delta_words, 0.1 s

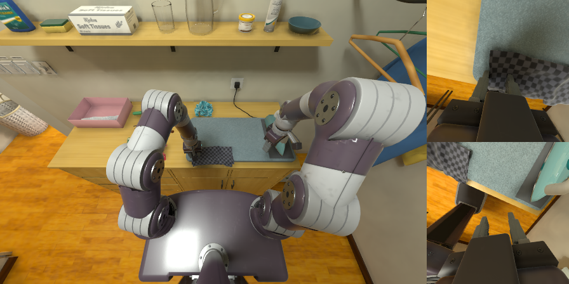R 262 565 339, 0 100 0, 82 0 57, 44. L -110 751 389, 1 100 1, 100 -1 8, 38. Base. Head 0 57. Camera 1676, 0 84 54, 100 0 0

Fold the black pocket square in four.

R away 1 L right 4 down 2 tipaway 0 close 9 B500500500
